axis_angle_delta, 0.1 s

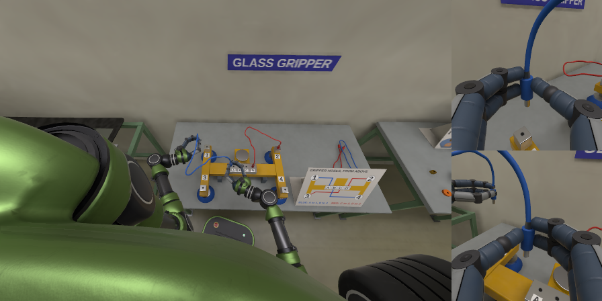R 397 92 1127, 73 69 -1, 68 -71 19, 7, tips 0 -12 143, 12 13 146, -12 13 146. L 478 312 1132, 95 -30 1, -30 -95 -13, 7, tips 0 13 143, 12 -11 146, -12 -12 146. Base. Camera 93 22 1820, 47 15 -87, 31 -95 0

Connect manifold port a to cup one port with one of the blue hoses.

right position: 3.1 -0.1 -6.0; rotation: -0.54 0.78 0.32 0.3; gripper: 0.0; thumb: 0.0 2.6 -1.6; index: 0.0 -2.3 -1.1; middle: 0.0 -2.4 -1.1
left position: 3.1 0.4 -5.5; rotation: -0.71 -0.16 0.69 0.7; gripper: 0.0; thumb: 0.0 -2.7 -1.6; index: 0.0 2.4 -1.3; middle: 0.0 2.4 -1.2
base: 0.0 0.0 0.0
